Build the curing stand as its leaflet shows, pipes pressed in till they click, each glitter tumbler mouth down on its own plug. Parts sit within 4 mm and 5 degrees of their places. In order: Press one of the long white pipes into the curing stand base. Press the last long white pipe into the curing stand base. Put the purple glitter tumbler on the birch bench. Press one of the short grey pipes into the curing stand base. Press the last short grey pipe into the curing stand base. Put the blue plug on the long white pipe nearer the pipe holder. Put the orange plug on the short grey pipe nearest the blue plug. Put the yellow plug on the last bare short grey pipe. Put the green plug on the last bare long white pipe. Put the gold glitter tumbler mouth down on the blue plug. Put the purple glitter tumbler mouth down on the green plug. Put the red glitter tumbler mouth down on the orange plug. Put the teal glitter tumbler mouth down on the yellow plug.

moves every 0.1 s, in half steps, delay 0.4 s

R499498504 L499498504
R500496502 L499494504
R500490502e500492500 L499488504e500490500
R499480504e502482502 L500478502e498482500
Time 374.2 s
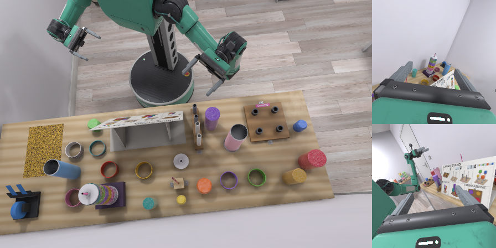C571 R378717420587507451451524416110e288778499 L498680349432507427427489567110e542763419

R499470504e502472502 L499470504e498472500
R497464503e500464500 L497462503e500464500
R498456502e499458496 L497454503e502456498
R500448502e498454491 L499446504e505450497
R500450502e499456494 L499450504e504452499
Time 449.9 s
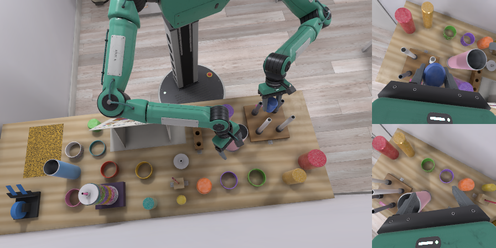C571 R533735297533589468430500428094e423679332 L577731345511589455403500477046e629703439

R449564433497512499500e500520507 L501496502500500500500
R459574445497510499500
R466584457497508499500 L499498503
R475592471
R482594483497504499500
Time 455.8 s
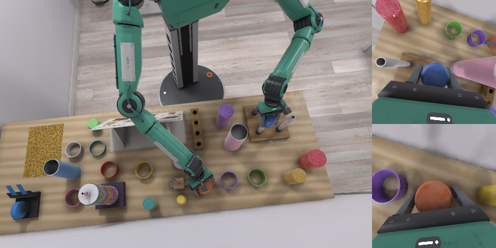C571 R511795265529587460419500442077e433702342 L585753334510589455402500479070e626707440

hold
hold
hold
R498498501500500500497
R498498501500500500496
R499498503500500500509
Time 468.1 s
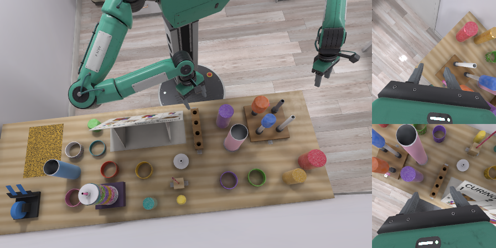C571 R499725353522593472423499437082e398680341 L639725374526591469424500435055e649681481

B526497433
B527496429
B527496429
B527496429
B525496435
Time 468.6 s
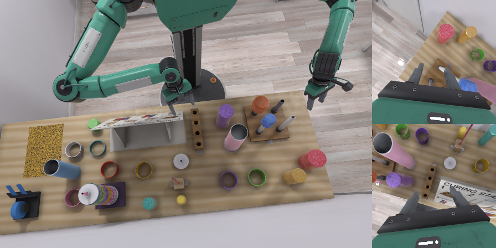C571 R480726342517593469412500453082e375680352 L621725336520591464413500451055e651681434

B522497443
B519498451
B514498463
B509499478
B504500491
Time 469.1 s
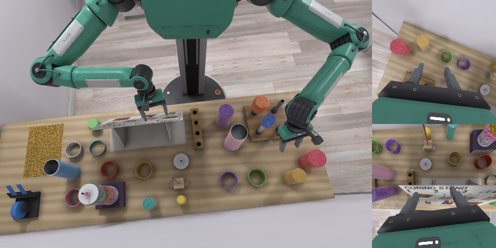C571 R453726335509593466403500475082e356680368 L589725295511591461404500473055e643681389

hold
hold
R483502503500502500500 L486506497500506500500
R460506505500506500500 L468514489500514500500
R432510507498510499500 L447524481498522499500
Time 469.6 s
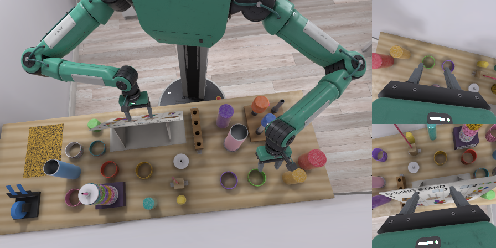C571 R439726334505593465401500487082e347680378 L570725278506591460401500485055e634680365

R412512512498512499500 L431534477496528500500
R401514516498514499500 L424538478496532500500
R402514514498514499500 L424538478497534501500
R400516513499514502500 L423540476497536501500
R402516514499514502500e471450586 L424540474497534501500
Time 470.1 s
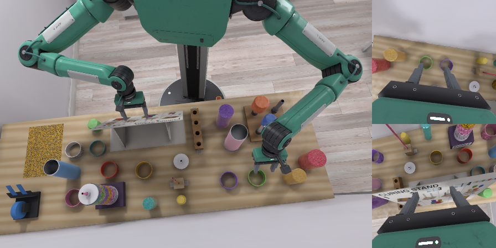C571 R429727335503593464400500492082e338676392 L562729275501591459400500498055e629686360

R400518513497516501500e477448582 L423542475496534503500
R401520511497516501500 L423540475496534503500
R406526514500514500500 L427540477497534501500
R406532514500514500500 L427538477497534501500
R409540513497514501500 L425540476496534503500
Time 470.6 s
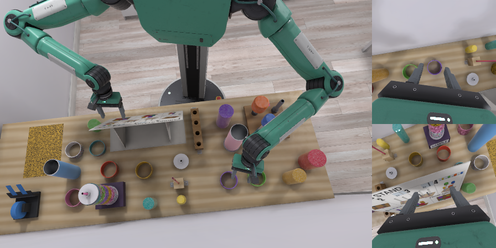C571 R401732339498593463400500506082e329663418 L540741268487590459405500530055e616696351

R413548513497512501500 L423540475496534503500
R423558511499510502500 L426540479496534503500
R430568510499510502500 L426542479496536503500
R442578509500510500500 L425540476498536504500
R454582507500508500500 L426538477498534504500
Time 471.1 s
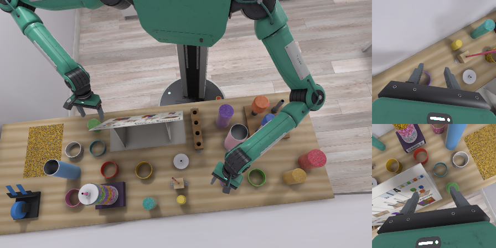C571 R377740341493592463402500519082e327656431 L521752261474589463418500557055e604701344

R468588506 L426540477496534503500
R480584504497504501500 L428540478496534503500
R492564503 L429540481499532502500
R498542504 L434534481499530502500
R501520503 L449524486496524503500
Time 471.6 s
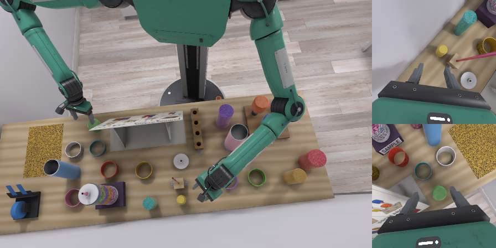C571 R359761344490592463404500527082e328657432 L499764254461588473442500581055e586705336

L469516491497516501500
L488506497500508500500
hold
hold
hold
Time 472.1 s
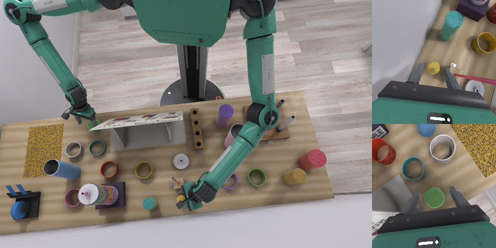C571 R355777344489592462404500529082e329665428 L479775248453587485469500595055e560706329

hold
hold
L504498502
R504496502 L504498500
hold
hold
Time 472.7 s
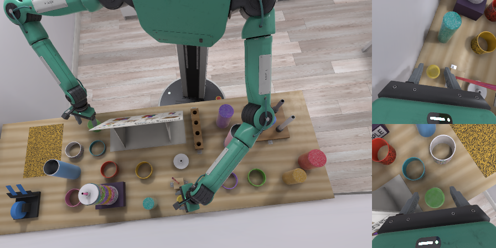C571 R355777344489592462404500529082e329665428 L478776248453587486471500596055e559705328

hold
R509508509 L498512504
R513522515e502510487 L496528505
R510542512 L493546505
R505556504 L494554504
R503562504 L499556502
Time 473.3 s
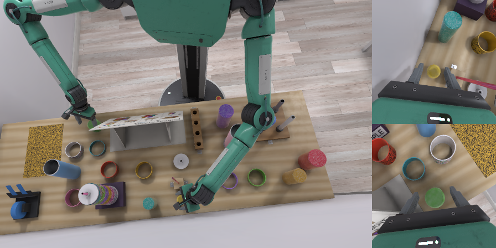C571 R356777344489592462404500529082e329665428 L478776247453587486471500596055e559705328

R504552502 L502546501
R504534502 L501532503
R503518504 L503518504
R501506503
L503500504
